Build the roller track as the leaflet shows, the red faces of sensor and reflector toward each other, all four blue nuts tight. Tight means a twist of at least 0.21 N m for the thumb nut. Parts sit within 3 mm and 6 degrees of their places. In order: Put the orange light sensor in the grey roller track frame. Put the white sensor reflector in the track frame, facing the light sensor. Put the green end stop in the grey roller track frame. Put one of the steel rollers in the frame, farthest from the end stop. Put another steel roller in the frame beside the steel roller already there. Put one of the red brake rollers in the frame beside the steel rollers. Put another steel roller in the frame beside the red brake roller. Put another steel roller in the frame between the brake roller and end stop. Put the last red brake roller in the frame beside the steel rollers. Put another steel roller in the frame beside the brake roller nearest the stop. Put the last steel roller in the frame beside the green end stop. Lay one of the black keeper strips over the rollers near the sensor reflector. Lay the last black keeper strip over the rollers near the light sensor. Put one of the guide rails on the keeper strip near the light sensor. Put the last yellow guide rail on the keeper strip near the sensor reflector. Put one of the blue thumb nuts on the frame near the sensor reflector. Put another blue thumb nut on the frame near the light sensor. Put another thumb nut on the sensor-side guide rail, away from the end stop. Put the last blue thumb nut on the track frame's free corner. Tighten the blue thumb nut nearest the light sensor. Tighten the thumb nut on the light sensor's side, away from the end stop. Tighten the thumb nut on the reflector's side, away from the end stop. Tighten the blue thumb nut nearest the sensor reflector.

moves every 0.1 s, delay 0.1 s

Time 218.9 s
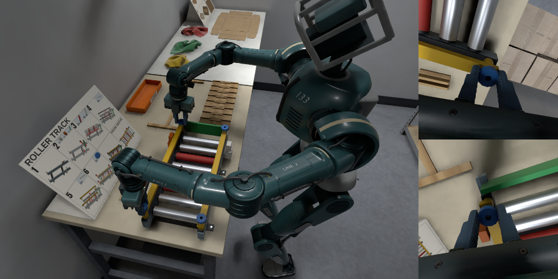C545 R473683459500600500594500466028e520634517 L449684360500600499483499401027e519625333

hold
R501500500500499500515 L499500500500500500514
R501500500500499500508 L499500500500500500510
R500500500
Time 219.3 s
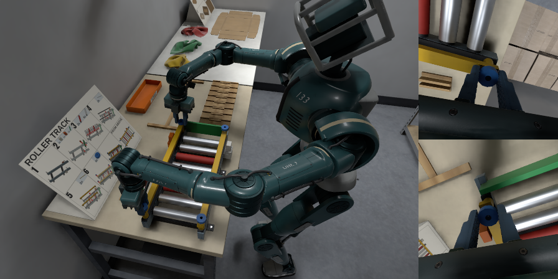C545 R473683459500600500594500466036e520634517 L449684360500600499483500401027e519625333

hold
hold
hold
R500500500500496500500 L500500501500496500500
